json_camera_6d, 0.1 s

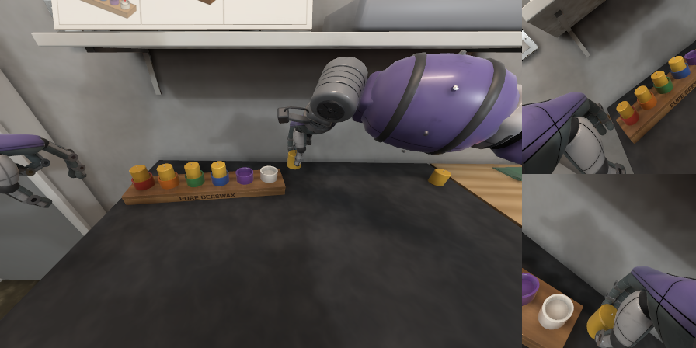R 94 -50 473, -1 74 67, -7 -67 74, 31, tips 15 23 124, 24 69 125, 6 69 125, -10 42 56. L -374 21 323, 2 69 73, -9 73 -68, 52, tips 15 -13 124, 24 -80 125, 6 -80 126, -10 -40 66. Base. Head 0 35. Camera 335, 0 -82 -57
{"right": {"position": [0.094, -0.050, 0.473], "rotation": [-0.998, 0.040, -0.057, -0.069, -0.666, 0.743], "gripper": 0.031, "thumb": [0.015, 0.023, 0.124], "index": [0.024, 0.069, 0.125], "middle": [0.006, 0.069, 0.125], "ring": [-0.010, 0.042, 0.056]}, "left": {"position": [-0.374, 0.021, 0.323], "rotation": [0.995, 0.057, -0.078, -0.095, 0.726, -0.681], "gripper": 0.052, "thumb": [0.015, -0.013, 0.124], "index": [0.024, -0.080, 0.125], "middle": [0.006, -0.080, 0.126], "ring": [-0.010, -0.040, 0.066]}, "base": [0.000, 0.000, 0.000], "head": [0.001, 0.612]}

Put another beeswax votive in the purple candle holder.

{"right": {"position": [0.047, -0.049, 0.469], "rotation": [-0.996, 0.053, -0.073, -0.090, -0.665, 0.741], "gripper": 0.016, "thumb": [0.016, 0.038, 0.121], "index": [0.023, 0.062, 0.123], "middle": [0.006, 0.062, 0.123], "ring": [-0.010, 0.042, 0.056]}, "left": {"position": [-0.374, 0.021, 0.323], "rotation": [0.995, 0.056, -0.078, -0.095, 0.726, -0.681], "gripper": 0.052, "thumb": [0.015, -0.013, 0.124], "index": [0.024, -0.079, 0.125], "middle": [0.006, -0.080, 0.125], "ring": [-0.010, -0.040, 0.065]}, "base": [0.000, 0.000, 0.000], "head": [0.001, 0.612]}
